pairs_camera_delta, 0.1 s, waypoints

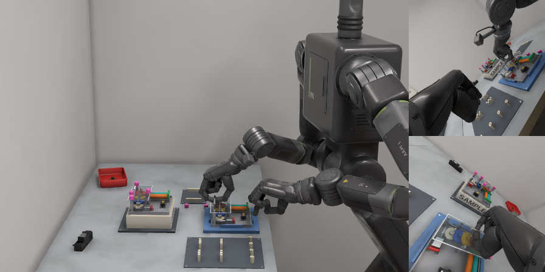R 27 195 1963, -11 96 25, -99 -14 9, 0, tips 17 38 106, 19 53 109, 7 44 63, -10 42 56, -22 41 52. L 134 197 1740, -55 74 38, 70 66 -27, 0, tips 21 -44 80, 17 -48 125, 6 -44 74, -10 -40 66, -22 -39 59. Base. Camera 762, 0 -96 -27

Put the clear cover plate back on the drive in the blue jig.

R: position x=+0 y=+1 z=+0 rotation rx=+0.4 ry=+0.4 rz=-0.3 thumb thumb_x=+0 thumb_y=-2 thumb_z=+0 index index_x=+0 index_y=+3 index_z=+0 middle middle_x=+0 middle_y=+0 middle_z=+0 ring ring_x=+0 ring_y=-1 ring_z=+0 little little_x=+0 little_y=+0 little_z=+0 | L: position x=+0 y=+0 z=+0 rotation rx=+0.0 ry=-0.3 rz=-0.2 thumb thumb_x=+0 thumb_y=+0 thumb_z=-1 index index_x=+0 index_y=+0 index_z=+0 middle middle_x=+0 middle_y=+0 middle_z=+0 ring ring_x=+0 ring_y=+0 ring_z=+0 little little_x=+0 little_y=+0 little_z=+0 | base forward=+0 left=+0 turn_left=+0.0
